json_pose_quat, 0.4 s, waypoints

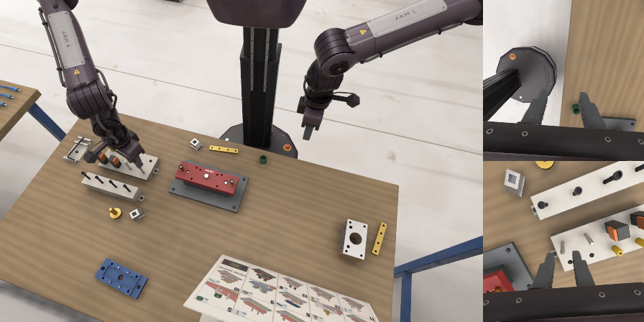R 494 -316 99, 0 -1 -100, -39 -92 1, 26. L 340 203 172, 0 0 -100, 99 -14 0, 46. Base. Camera 858 110 857, -48 -11 -87, -17 98 -3
{"right": {"position": [0.494, -0.316, 0.099], "rotation": [0.003, 0.980, -0.198, 0.001], "gripper": 0.026}, "left": {"position": [0.340, 0.203, 0.172], "rotation": [0.001, -0.753, -0.658, 0.000], "gripper": 0.046}, "base": [0.000, 0.000, 0.000]}

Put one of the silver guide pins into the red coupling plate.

{"right": {"position": [0.494, -0.315, 0.051]}}
